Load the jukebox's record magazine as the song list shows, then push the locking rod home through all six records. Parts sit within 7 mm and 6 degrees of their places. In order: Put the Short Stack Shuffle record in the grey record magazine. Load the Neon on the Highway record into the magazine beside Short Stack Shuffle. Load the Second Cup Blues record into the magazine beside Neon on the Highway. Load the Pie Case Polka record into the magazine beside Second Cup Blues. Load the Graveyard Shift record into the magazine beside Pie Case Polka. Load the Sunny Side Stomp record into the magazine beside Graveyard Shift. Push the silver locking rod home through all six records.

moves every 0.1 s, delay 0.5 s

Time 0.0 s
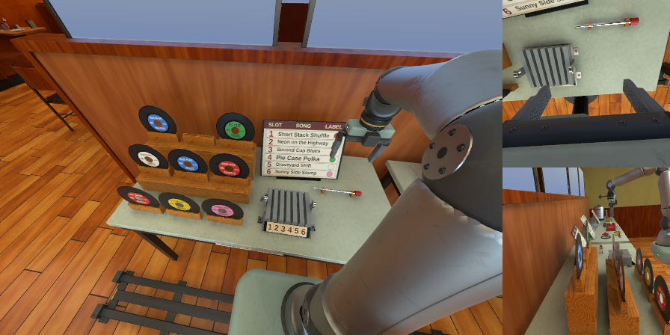C547 R583598351500600500599500485110e547520270

hold
B500502500
B500508500
B500517500
B500525500
B500533500
B500540500
B501547500
B501552501
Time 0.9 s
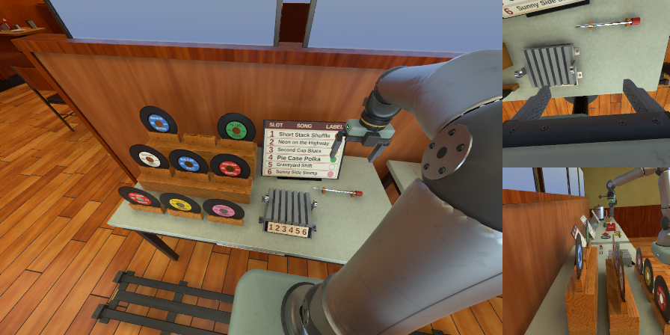C547 R583598351500600500599500485110e546520270

B500557501
B500562500
B500565500
B501567500
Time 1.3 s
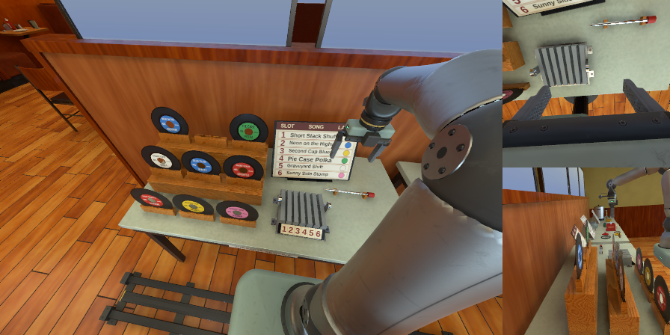C547 R583598351500600500599500485110e547520270

B501569501
B500570501
B501569500
B501567500
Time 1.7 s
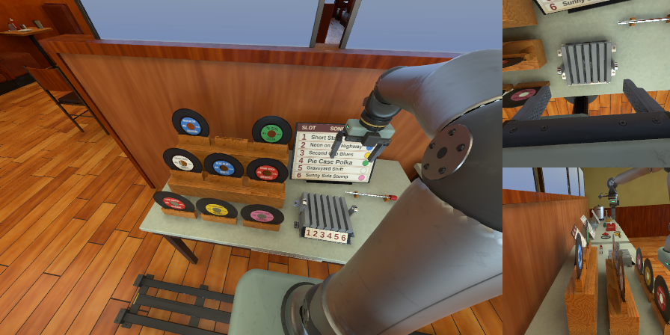C547 R583598351500600500599500485110e547520270

B500564500
B500560500
B501556500
B501551501
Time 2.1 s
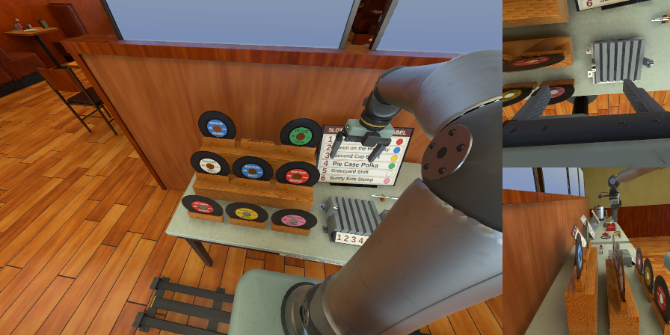C547 R583598351500600500599500485110e547520270

B500546501
B500539500
B500531500
B501523500
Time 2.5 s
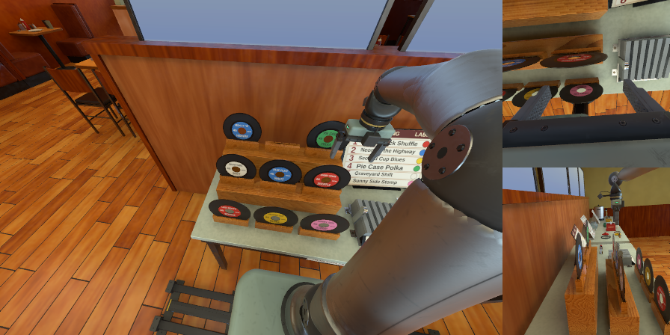C547 R583598351500600500599500485110e547520270

B501515500
B499507500
hold
hold
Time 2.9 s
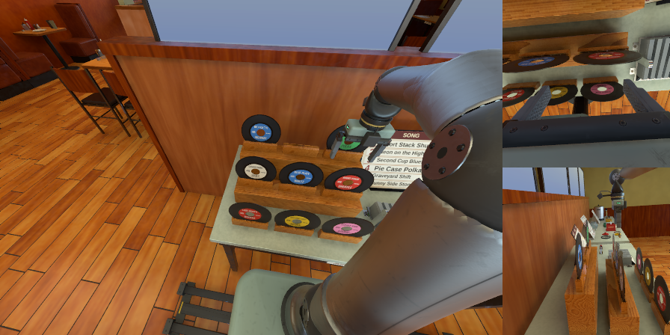C547 R583598351500600500599500485110e547520270

hold
hold
R505502500500506500500
R510504499500512500500
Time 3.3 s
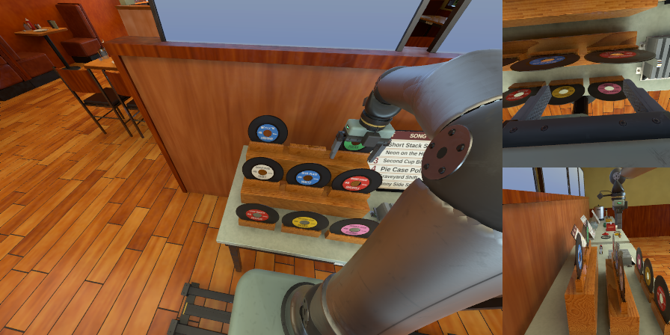C547 R583598351500600500599500485110e547520270

R510504499500516500500
R507503499500518500500
R506503500500518500500
R507503500500518500500
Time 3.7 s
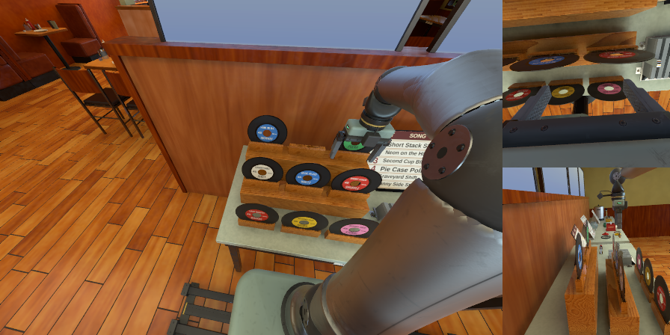C547 R583598351500600500598500482110e547521270

R507502500500518500500
R506502499500518500486
R506503499500518500500
R507503499500517500469
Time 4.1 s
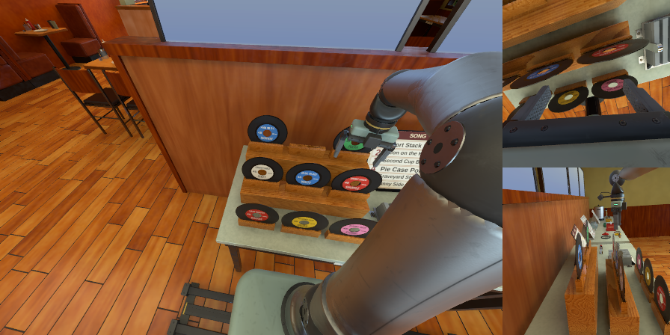C547 R587600350500600500590500457110e547521272

R507502500500517500500
R507502500500518500482
R506503500500518500500
R506503499500518499482
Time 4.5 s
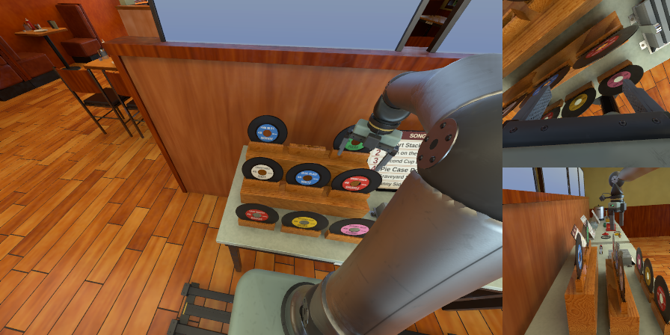C547 R590601350500600500575500433096e548521273

R506502499500518499500
R507502499500518500482
R507503500500517500500
R506503500500517500500
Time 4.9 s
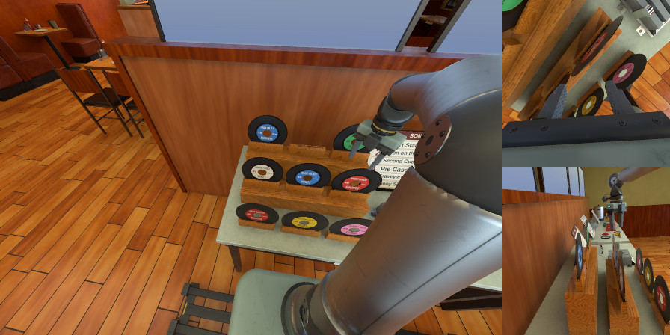C547 R593602350500600500554500416060e549522274

R506502499500518500500
R507502499500518500500
R507503500500518500500
R507503500500517500500
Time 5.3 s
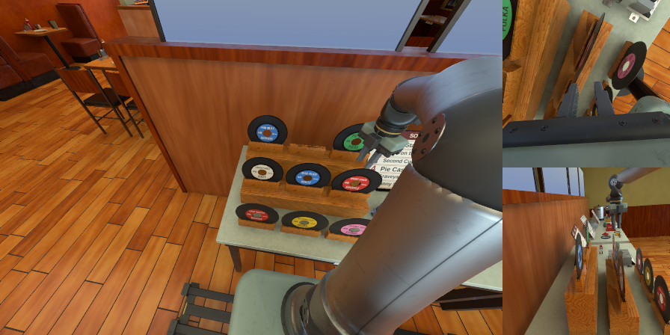C547 R596603350500600500529500404024e549522276

R508503499501514500500
R509503499501511500500
R506502499500506500500
hold
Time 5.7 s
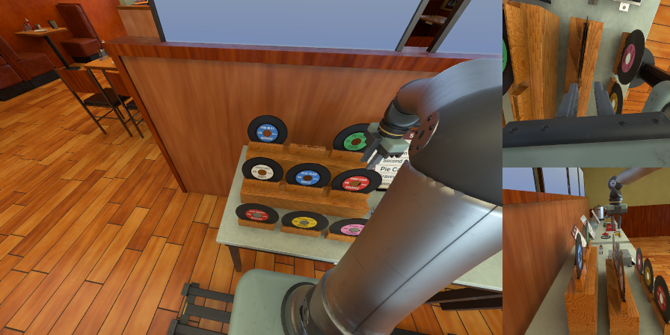C547 R599604349500600500501500400024e550522277

hold
hold
R501503504
R502507507
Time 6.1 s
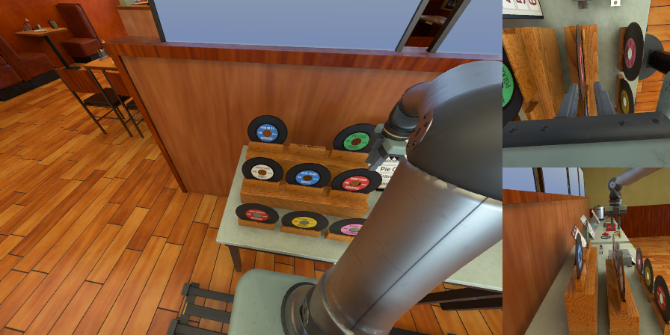C547 R602606349500600500485500401024e550523279

R503511507500501500500
R502514504
R501518502
R500520501
R500519500
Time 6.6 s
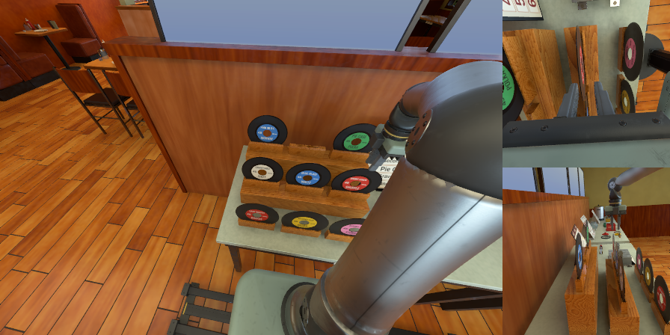C547 R602606350500600500485500401024e551523281

R500516500
R500512500
R500507500
R500503500
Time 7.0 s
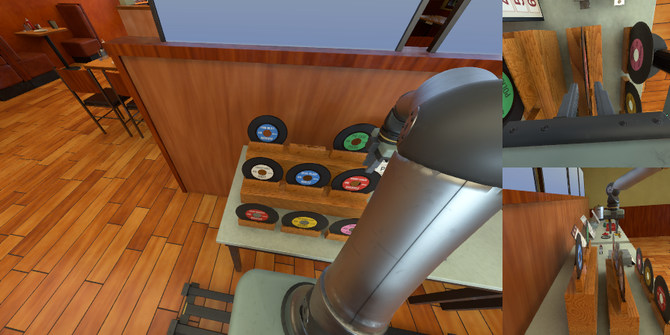C547 R603614352500600500484500401024e552525284

hold
R500500500500500500476
hold
hold
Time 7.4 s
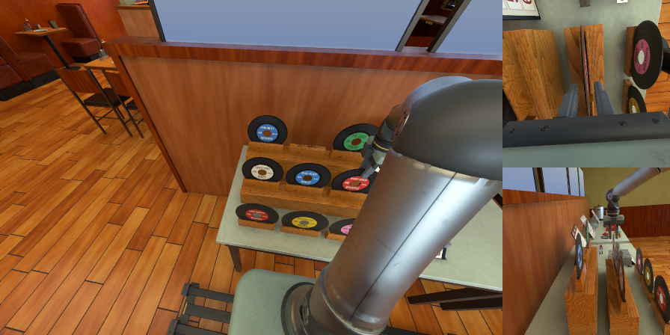C547 R603620352500600500484500401024e552525286

hold
R500499500
R500494500
R500488500
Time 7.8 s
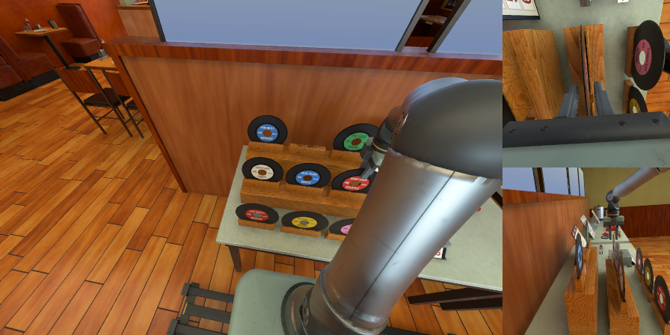C547 R603620352500600500484500401001e552525286

R500482500
R500479500
R500481500
R500485500
R500492500
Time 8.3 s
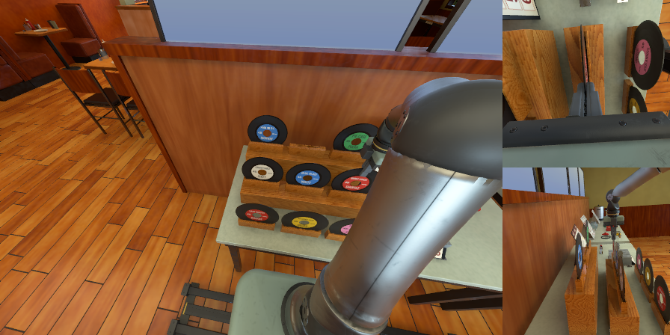C547 R603618352500600500484500401001e552525285

hold
hold
hold
hold
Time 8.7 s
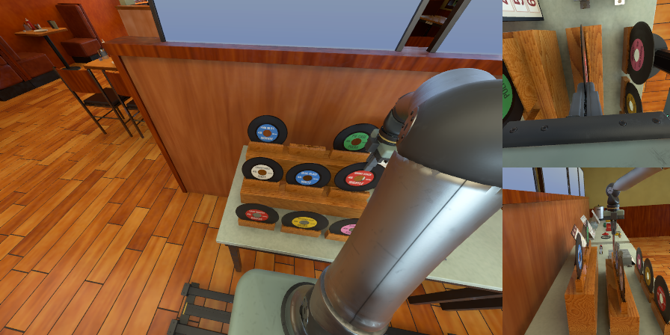C547 R603610352500600500484500401001e551524282

R502491499500498500500
R505481498500496500500
R511476496500492500500
R517476494500488500500
R520479492500484500500
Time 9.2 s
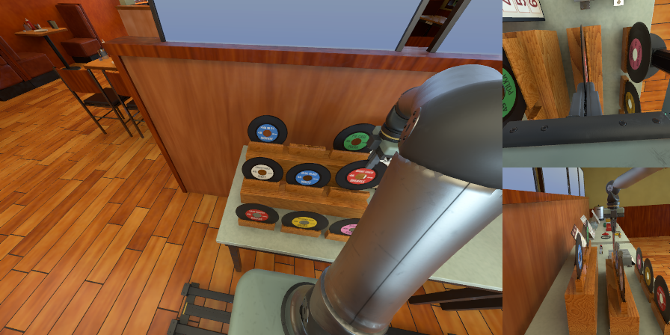C547 R603609352500600500484500401001e551524282

R520484492500482500500
R522488492500482500500
R523490491499483500500
R524492490499483500500
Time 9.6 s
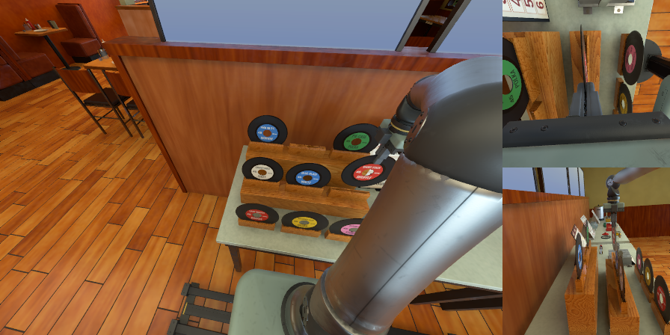C547 R608600350500600500496500400001e552524280

R525495490500482500500
R525498490500482500500
R525501490500482499500
R525504490500482499500
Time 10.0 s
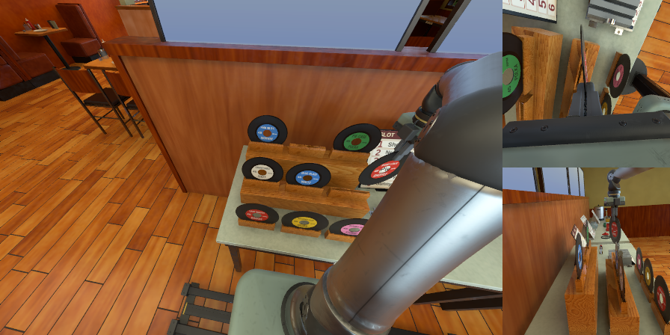C547 R617593346500600500523500403001e555524281

R524506489500483500500
R523509490500483500500
R523510490500482500500
R522512490500482500500
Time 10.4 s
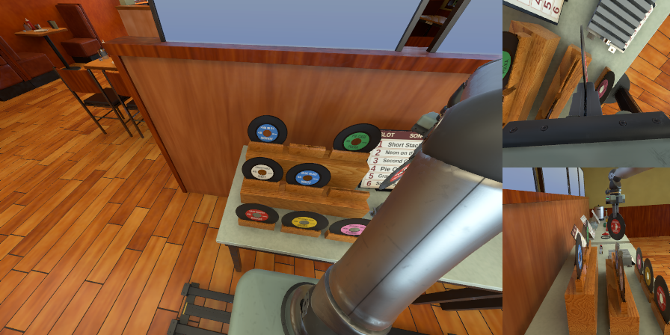C547 R628592342500600500549500413001e560526283

R522514490500483500500
R520515490500483499500
R518517490500482499500
R515520491500482500500
